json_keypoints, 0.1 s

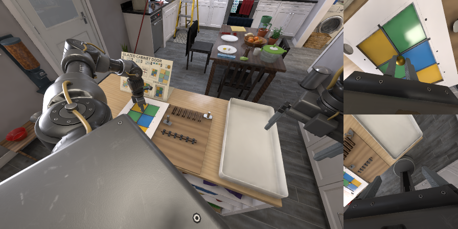R 456 -24 1305, 0 0 -100, 0 -100 0, 110. L 358 645 956, 0 0 -100, -29 -96 0, 23. Base. Head 48 50. Camera 101 58 1616, 43 48 -77, 74 -67 0
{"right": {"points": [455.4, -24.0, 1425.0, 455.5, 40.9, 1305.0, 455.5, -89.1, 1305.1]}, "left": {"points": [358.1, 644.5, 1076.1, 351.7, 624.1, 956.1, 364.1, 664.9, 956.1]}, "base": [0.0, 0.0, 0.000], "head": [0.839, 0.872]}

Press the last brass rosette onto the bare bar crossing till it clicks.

{"right": {"points": [456.4, -24.6, 1424.6, 456.4, 40.4, 1304.6, 456.4, -89.6, 1304.6]}, "left": {"points": [355.0, 648.5, 1055.7, 352.0, 639.3, 935.7, 357.8, 658.4, 935.8]}, "head": [0.837, 0.872]}
